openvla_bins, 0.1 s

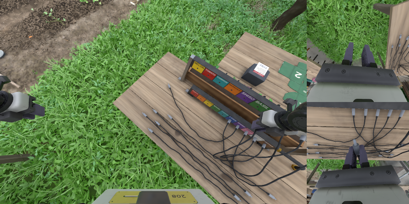R 457 105 479, 0 36 93, 87 46 -17, 12. L -450 41 420, 0 36 93, 94 -32 12, 25. Base. Head 0 69. Camera 739, 0 -36 -93

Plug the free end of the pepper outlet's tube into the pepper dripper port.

144 132 133 129 132 138 1 128 128 128 128 128 128 68 128 128 128 128 128
